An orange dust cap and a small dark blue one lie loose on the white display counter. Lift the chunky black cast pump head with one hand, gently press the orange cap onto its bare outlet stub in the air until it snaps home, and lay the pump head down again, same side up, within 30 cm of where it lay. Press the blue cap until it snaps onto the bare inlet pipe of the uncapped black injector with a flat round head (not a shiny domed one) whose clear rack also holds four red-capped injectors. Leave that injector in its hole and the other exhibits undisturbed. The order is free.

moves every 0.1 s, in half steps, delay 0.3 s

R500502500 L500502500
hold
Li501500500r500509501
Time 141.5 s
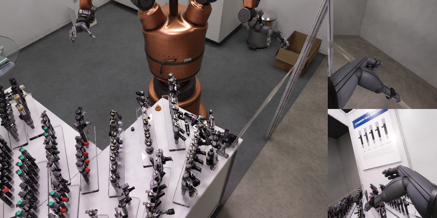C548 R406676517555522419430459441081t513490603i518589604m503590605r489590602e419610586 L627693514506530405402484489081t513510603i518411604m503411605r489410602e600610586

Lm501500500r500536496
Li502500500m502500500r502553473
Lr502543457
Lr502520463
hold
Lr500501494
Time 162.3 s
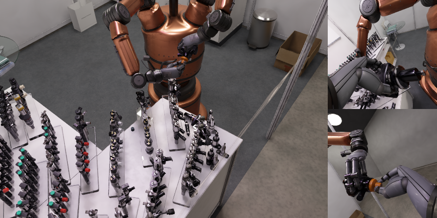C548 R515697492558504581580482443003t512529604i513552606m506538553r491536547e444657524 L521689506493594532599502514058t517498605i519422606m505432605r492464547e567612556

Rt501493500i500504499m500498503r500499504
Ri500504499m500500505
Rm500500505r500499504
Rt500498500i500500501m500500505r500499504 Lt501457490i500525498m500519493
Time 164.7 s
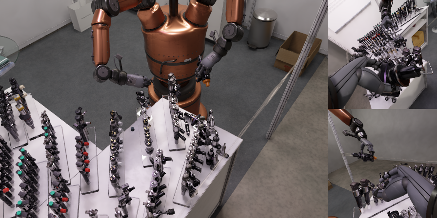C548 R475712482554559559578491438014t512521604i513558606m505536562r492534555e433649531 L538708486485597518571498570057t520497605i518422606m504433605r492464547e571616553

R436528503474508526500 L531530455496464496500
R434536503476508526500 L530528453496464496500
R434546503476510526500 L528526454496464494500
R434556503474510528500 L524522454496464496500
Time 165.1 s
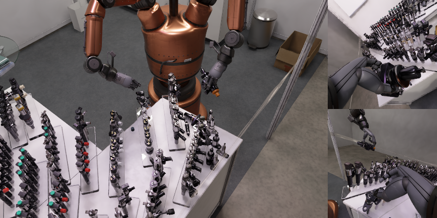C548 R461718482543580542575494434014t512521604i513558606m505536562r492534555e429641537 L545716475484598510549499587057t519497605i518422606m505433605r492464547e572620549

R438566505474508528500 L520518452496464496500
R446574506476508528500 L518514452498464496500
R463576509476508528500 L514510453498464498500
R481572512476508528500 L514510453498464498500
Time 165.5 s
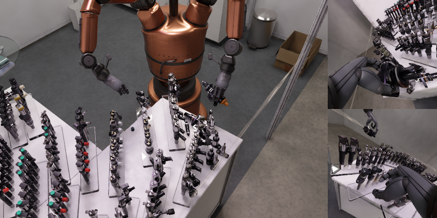C548 R446729481528593523571496430014t512521604i513558606m505536562r492534555e424638541 L551723464485599503523501597057t519498605i519422606m505433605r492464547e571626544

R501566514476508528500 L514512453498464498500
R519564513478506530500 L516516453496464496500
R536566501480506530500 L518526454496464494500
R545564488482506526500 L525540458495464492500
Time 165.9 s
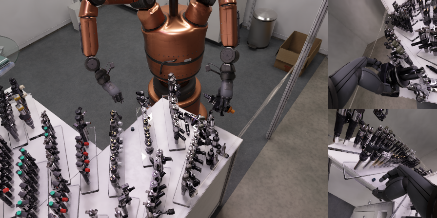C548 R439746482508600505567498426014t512521604i513558606m505536562r492534555e418641544 L555727453487599498496501600057t519498605i519422606m505433605r492464547e561632538

R534550477487504517500 L528560468491472489500
R520536472493502509500e497552488 L535580481489480487500
R511518481e503526490 L540592495491488487500
L534594501493494487500
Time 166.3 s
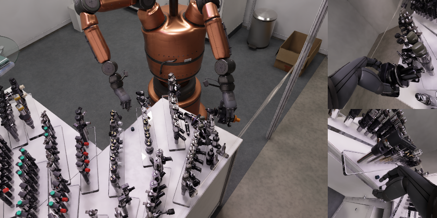C548 R446759481489599491565500424014t512521604i513558606m505536562r492534555e409654548 L559736442493599492470505595057t519498605i519422606m505433605r492464547e544646532

L525584506493498489500
L517574507495500492500e544552493
L510556503
L504542504
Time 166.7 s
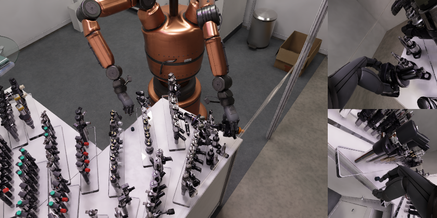C548 R448762477486598489564500423014t512521604i513558606m505536562r492534555e408662546 L566757440503599486463514592057t519498605i519422606m505433605r492464547e545663527

L500526502
L500518502
L500508504t501456490
L500508506500500500500
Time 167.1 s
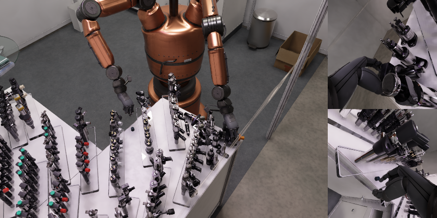C548 R448762477486598489564500423014t512521604i513558606m505536562r492534555e408662546 L568770441506599484464517592058t519498605i519422606m505433605r492464547e551675526

hold
L500506502502500500500
hold
hold
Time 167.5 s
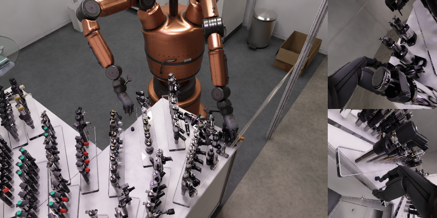C548 R448762477487598489564500423014t512521604i513558606m505536562r492534555e408662546 L569771441506598483464518591057t520498605i519423605m505433605r492464547e552678526

hold
hold
R500502498 L498506502
R500502496
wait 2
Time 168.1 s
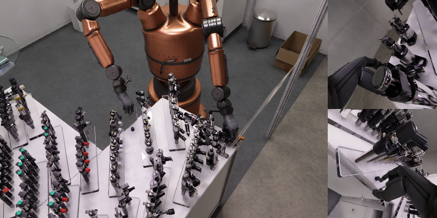C548 R448762477487598489564500423014t512521604i513558606m505536562r492534555e408662546 L569771441506598483464518591057t520498605i519423605m505434605r492464547e552678526

hold
L500496500
hold
R500502500
hold
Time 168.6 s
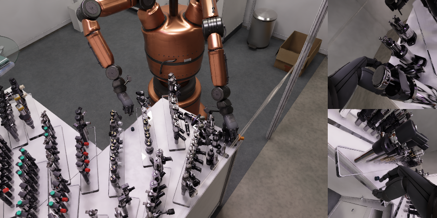C548 R448762477487598489564500423014t512521604i513558606m505536562r492534555e409662545 L569771441506598483464518591058t520498605i519423605m505434605r492464547e552677526

hold
L500494502
hold
hold
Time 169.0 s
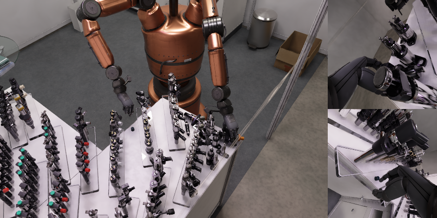C548 R448762477486598489564500423014t512521604i513558606m505536562r492534555e409662545 L569771441506598484464517592057t520498605i519423605m505434605r492464547e552677526

hold
L500494502
hold
hold
hold
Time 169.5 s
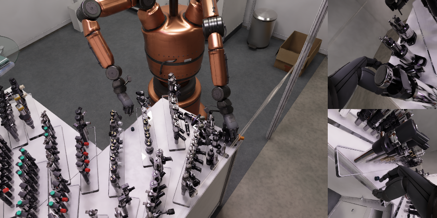C548 R448762477486598489564500423014t512521604i513558606m505536562r492534555e409662545 L569771441506598484464517592057t520498605i519423605m505434605r492464547e552677526

R503508490 Lt500460493i500521499m499517495
R508516475 L500500500t500481499i500510500m500508498
R512520471 Lt500501500i500499500m500499500
R514520469 Lt500502500i500497500m500497500
R514520469 Lt500504500i500495500m500495500
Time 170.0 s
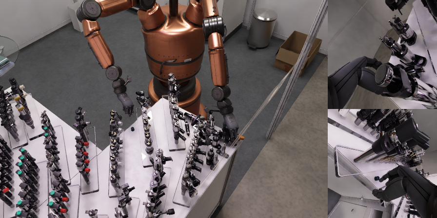C548 R448763476486598489564500423014t512521604i513558606m505536562r492534555e409662544 L569771441506598484464517592058t520498605i519423605m505434605r492464547e552676526

R514520471 L498504502t497506499i500494500m500482500r500501503
R512522473 L498508500t494506499i501496500m500484500r500502505
R508524475 L500510500t492506499m501490500r500502505
R507524481500502500500 L500500502t492504499i501500500r500501505
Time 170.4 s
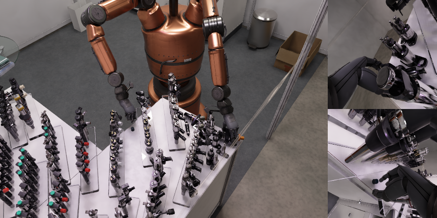C548 R451767469487599489564500423014t512521604i513558606m505536562r492534555e416665538 L569770441506598483464518591066t520503604i518419605m505431605r492464547e552677526

R505522488 L502484502t494501499r500500504
R501522492 L502468500t495499499
R502520496 L500460500
R502512498 L500456502t498498500
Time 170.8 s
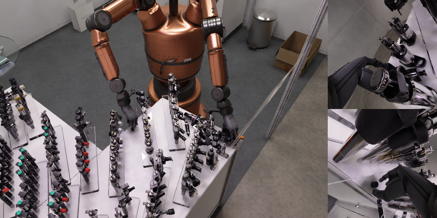C548 R453772463487599490564500423014t512521604i513558606m505536562r492534555e421669533 L568771441506598484464517592081t514511603i519415605m505416605r492467553e552677526

L502450502t498496501
R500502500 L501438510t502496502
L498428520t503497502
L496424524t503498501
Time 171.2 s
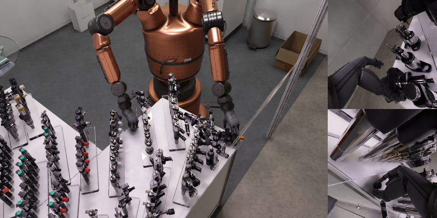C548 R453775462487599490564500423014t512521604i513558606m505536562r492534555e423673532 L569762441506598484464517592081t509510602i520415605m506416605r492466555e551669526

L498430522
L499458514
L500488506
hold
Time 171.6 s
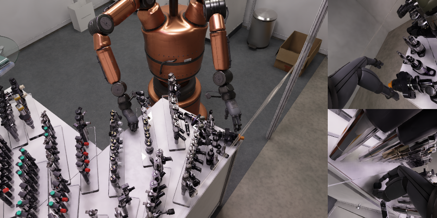C548 R453776462487599489564500423014t512521604i513558606m505536562r492534555e423673532 L568747444506598484464518592079t511507604i520415605m506416605r492466555e552653529

hold
Rt500504501i500494500
hold
Rt500504500i500494500
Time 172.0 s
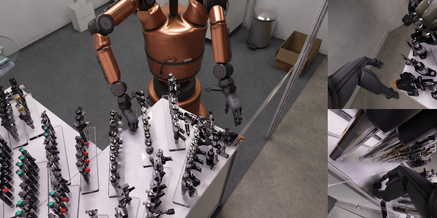C548 R453776462487599489564500423014t512521604i513558606m505536562r492534555e423673532 L568741446506599484464517592078t512506604i520415605m506416605r492466555e551647531

Rt500506500i501494500
Rt500506500i501494500
Rt500502499i500496499
Rt501506498i501493497m500500498r500500499
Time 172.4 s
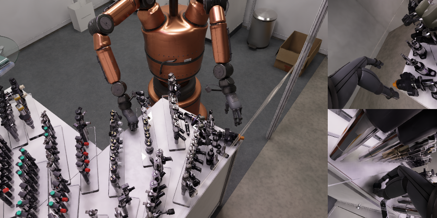C548 R453776462487599489564500423008t513524605i513553606m506536562r492534555e423673532 L568741446506599484464517592078t512506604i520415605m506416605r492466555e551647531

Rm500500497r500500497
Rt501509498i501493498
Rm500500497
Rr500500498
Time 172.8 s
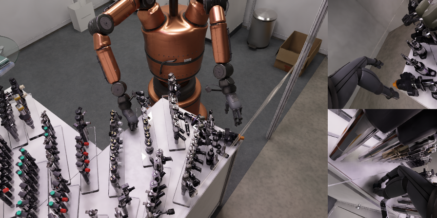C548 R453775462487599489564500423006t512525605i513550606m506536562r492534555e423673532 L568741446506598484464517592078t512506604i520415605m506416605r492466555e551647531

hold
Ri501492498m500500498r500501498
R500498500
R500480502498498500500
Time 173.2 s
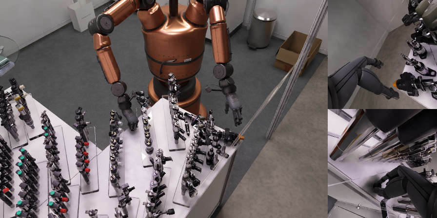C548 R453776462487599489564500423005t512526605i513551606m506536558r492534551e423673532 L568741446506598484464517592078t512506604i520415605m506416605r492466555e551647531

R500458502
R502436498498494502500
R505418490496492504500
R505406482494490506500
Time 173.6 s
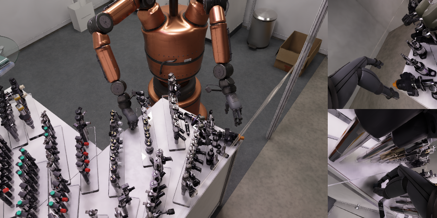C548 R453771462487598488564500423005t512526605i513550606m506537556r492535550e422669533 L568741446506599484464517592078t512506604i520415605m506416605r492466555e551647531

R502400478495488508500
R498398480493488513500
R493398483489490517500
R479404494486492521500
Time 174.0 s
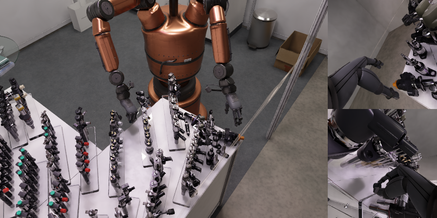C548 R454754459484597484569500428005t512526605i513550606m506537556r492535550e426655533 L568741446506599484464517592078t512506604i520415605m506416605r492466555e551647531

R466414505482494526500
R457432509480498528500
R451450510480498530500e467472541
R448466502480496530500e460492533
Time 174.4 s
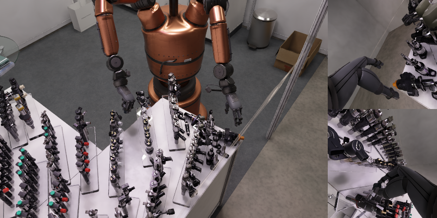C548 R450732456472592474574504433005t512526605i513550606m506537556r492535550e433637536 L568742446506599484464517592078t512506604i520415605m506416605r492466555e551647531

R446480496480496530500e460506525
R437490489480496530500e457520519
R431500485480494530500
R423510484480494530500t502508498m500501499
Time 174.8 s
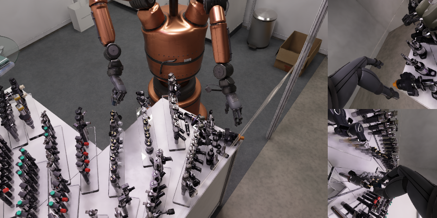C548 R439721457453579460574510434005t512526605i513550606m506537556r492535550e426630545 L568741446506598484464517592078t512506604i520415605m506416605r492466555e551647531

R420518482478494530500
R434526481478494530500
R452532482480494530500
R476538478480496530500e479566490
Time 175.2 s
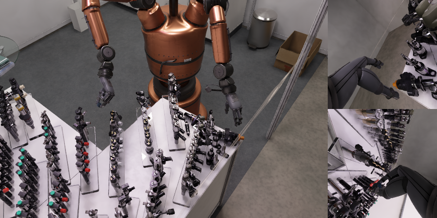C548 R420721452438557445574517435006t513526605i513550606m506537556r492535550e414640549 L568741446506598484464517592078t512506604i520415605m506416605r492466555e551647531

R494544478482496527500e487572483
R498546480487498519500
R497540484493498511500
R499526492
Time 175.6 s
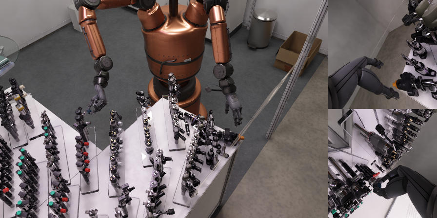C548 R414727448431536437572523434006t513526605i513550606m506538556r492535550e410650548 L568741446506598484464517592078t512506604i520415605m506416605r492466555e551647531

R500510498
hold
hold
R496506496502498498500t502510497i502491497r500500499
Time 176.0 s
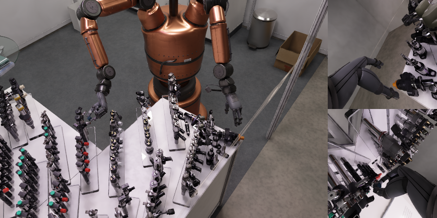C548 R413733445430528435571525434006t513526605i513550606m506538556r492535550e409661545 L568741446506598484464517592078t512506604i520415605m506416605r492466555e551647531

R491512491502498494500t502511497i502490497m500500499r500501498
R491514489503498492500m500500498
R491512489504496494500
R491508489502496496500r500501499
R489506493
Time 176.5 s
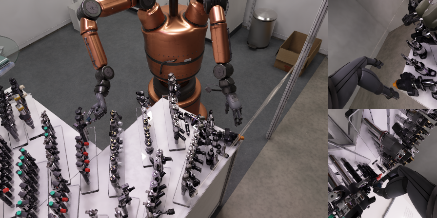C548 R412734444431531435572524435006t513526605i514550606m506538555r492535549e409662545 L568741446506598484464517592078t512506604i520415605m506416605r492466555e551647531

R494506496
R498506498
hold
R500506500498500502500
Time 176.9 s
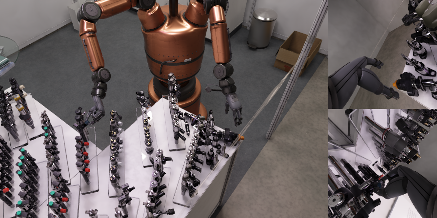C548 R410736441433534434574523437005t513526605i514550606m506538554r492536548e409665545 L568741446506598484464517592078t512506604i520415605m506416605r492466555e551647531

R500506502495500508500
R500508502489500515500
R502508500483500517500
R500508500483500519500
